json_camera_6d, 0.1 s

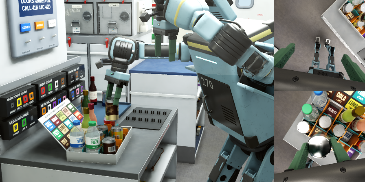R -100 38 1536, -21 97 10, -55 -21 81, 51. L 96 -124 1319, 0 97 25, -33 -23 92, 110. Base. Camera 639, 0 -97 -25
{"right": {"position": [-0.100, 0.038, 1.536], "rotation": [-0.807, -0.116, -0.579, -0.551, -0.206, 0.809], "gripper": 0.051}, "left": {"position": [0.096, -0.124, 1.319], "rotation": [-0.945, 0.082, -0.317, -0.327, -0.233, 0.916], "gripper": 0.110}, "base": [0.000, 0.000, 0.000]}

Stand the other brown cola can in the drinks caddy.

{"right": {"position": [-0.098, 0.072, 1.527], "rotation": [-0.798, -0.111, -0.593, -0.566, -0.203, 0.799], "gripper": 0.046}, "left": {"position": [0.096, -0.124, 1.319], "rotation": [-0.945, 0.082, -0.317, -0.327, -0.233, 0.916], "gripper": 0.110}, "base": [0.000, 0.000, 0.000]}
